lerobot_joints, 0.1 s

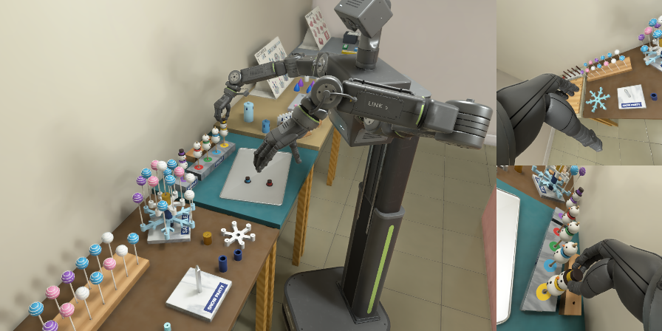R joints 14 73 -27 60 118 -52 -70, 441 -576 165, 0 0 -100, 88 48 0, 18, tips 13 24 104, 20 55 105, 5 55 105, -8 33 55, -18 33 50. L joints 18 114 2 118 103 -64 29, 427 375 532, 0 0 -100, -100 0 0, 81, tips 13 10 103, 18 -89 104, 3 -90 105, -11 -90 102, -24 -88 86. Torso joints 892. Base. Camera 647 1152 1058, -16 -82 -56, -98 18 0
{"right_j1.pos": 13.8, "right_j2.pos": 73.3, "right_j3.pos": -27.0, "right_j4.pos": 59.9, "right_j5.pos": 118.3, "right_j6.pos": -52.4, "right_j7.pos": -69.5, "right_grip.pos": 22, "right_thumb_x.pos": 12.7, "right_thumb_y.pos": 24.1, "right_thumb_z.pos": 104.1, "right_index_x.pos": 20.1, "right_index_y.pos": 54.8, "right_index_z.pos": 105.1, "right_middle_x.pos": 5.5, "right_middle_y.pos": 54.7, "right_middle_z.pos": 105.0, "right_ring_x.pos": -8.0, "right_ring_y.pos": 33.5, "right_ring_z.pos": 55.2, "right_little_x.pos": -18.1, "right_little_y.pos": 32.6, "right_little_z.pos": 49.7, "left_j1.pos": 18.2, "left_j2.pos": 113.5, "left_j3.pos": 1.7, "left_j4.pos": 117.6, "left_j5.pos": 102.7, "left_j6.pos": -64.1, "left_j7.pos": 29.0, "left_grip.pos": 100, "left_thumb_x.pos": 12.6, "left_thumb_y.pos": 10.4, "left_thumb_z.pos": 103.3, "left_index_x.pos": 17.7, "left_index_y.pos": -89.1, "left_index_z.pos": 104.2, "left_middle_x.pos": 3.4, "left_middle_y.pos": -89.6, "left_middle_z.pos": 105.2, "left_ring_x.pos": -10.6, "left_ring_y.pos": -90.1, "left_ring_z.pos": 102.1, "left_little_x.pos": -23.7, "left_little_y.pos": -87.9, "left_little_z.pos": 85.7, "t1.pos": 892.2, "forward.pos": 0.0, "left.pos": 0.0, "turn_left.pos": 0.0}

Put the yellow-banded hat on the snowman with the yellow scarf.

{"right_j1.pos": 13.8, "right_j2.pos": 73.3, "right_j3.pos": -26.9, "right_j4.pos": 59.8, "right_j5.pos": 118.3, "right_j6.pos": -52.5, "right_j7.pos": -69.7, "right_grip.pos": 0, "right_thumb_x.pos": 13.7, "right_thumb_y.pos": 34.1, "right_thumb_z.pos": 102.1, "right_index_x.pos": 19.4, "right_index_y.pos": 50.7, "right_index_z.pos": 104.1, "right_middle_x.pos": 5.5, "right_middle_y.pos": 48.7, "right_middle_z.pos": 104.0, "right_ring_x.pos": -8.0, "right_ring_y.pos": 33.4, "right_ring_z.pos": 52.4, "right_little_x.pos": -17.1, "right_little_y.pos": 32.6, "right_little_z.pos": 47.7, "left_j1.pos": 18.3, "left_j2.pos": 113.5, "left_j3.pos": 1.7, "left_j4.pos": 117.6, "left_j5.pos": 102.7, "left_j6.pos": -64.1, "left_j7.pos": 29.0, "left_grip.pos": 100, "left_thumb_x.pos": 12.6, "left_thumb_y.pos": 10.4, "left_thumb_z.pos": 103.3, "left_index_x.pos": 17.7, "left_index_y.pos": -89.1, "left_index_z.pos": 104.2, "left_middle_x.pos": 3.4, "left_middle_y.pos": -89.6, "left_middle_z.pos": 105.2, "left_ring_x.pos": -10.6, "left_ring_y.pos": -90.1, "left_ring_z.pos": 102.1, "left_little_x.pos": -23.7, "left_little_y.pos": -87.9, "left_little_z.pos": 85.7, "t1.pos": 892.2, "forward.pos": -0.1, "left.pos": 0.2, "turn_left.pos": 0.0}
